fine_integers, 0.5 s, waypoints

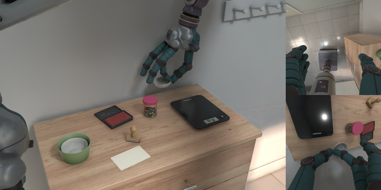R 162 -887 116, 28 2 -96, 95 10 28, 0, tips 0 -16 233, 37 116 235, 0 11 231, -37 116 235. L 716 -142 272, 0 0 -100, 0 -100 0, 202, tips 0 120 232, 37 -117 234, 0 -117 234, -37 -117 234. Camera 581 229 713, -22 -84 -50, -97 26 -1
16172,-88672,11574,19570,21802,3062,0,0,-1586,23276,3685,11643,23469,0,1065,23105,-3685,11644,23469,71603,-14245,27203,-31389,9,29,20170,0,11957,23179,3685,-11691,23447,0,-11691,23447,-3685,-11691,23447

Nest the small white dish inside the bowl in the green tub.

27828,-81041,17317,20182,22478,1846,0,0,-1188,23123,3685,11633,23474,0,35,22642,-3685,11633,23474,71679,-14236,27157,-31408,4,15,20170,0,11956,23179,3685,-11691,23447,0,-11691,23447,-3685,-11691,23447
